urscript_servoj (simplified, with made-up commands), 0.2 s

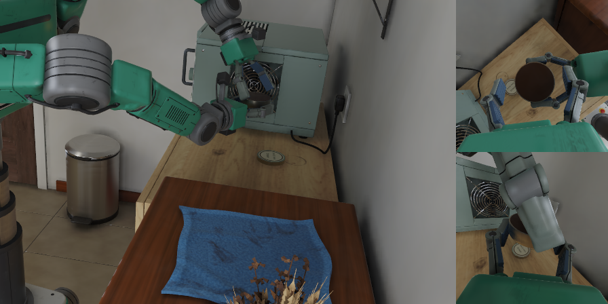R joints 101 -10 56 72 127 -30 -11, 574 279 189, 39 92 -1, 92 -39 1, 71. L joints 155 -9 -12 113 77 -27 90, 577 276 221, 56 -21 -80, -35 -94 0, 96. Torso joints 249. Camera 779 -889 592, -20 89 -41, 96 26 10
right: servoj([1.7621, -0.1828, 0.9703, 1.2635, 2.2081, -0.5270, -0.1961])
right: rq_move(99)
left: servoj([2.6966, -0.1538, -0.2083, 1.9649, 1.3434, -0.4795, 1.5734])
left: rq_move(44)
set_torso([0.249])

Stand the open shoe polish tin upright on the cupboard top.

right: servoj([1.7628, -0.1825, 0.9703, 1.2657, 2.2094, -0.5286, -0.1977])
right: rq_move(135)
left: servoj([2.6797, -0.1295, -0.1873, 1.9717, 1.3762, -0.4483, 1.5247])
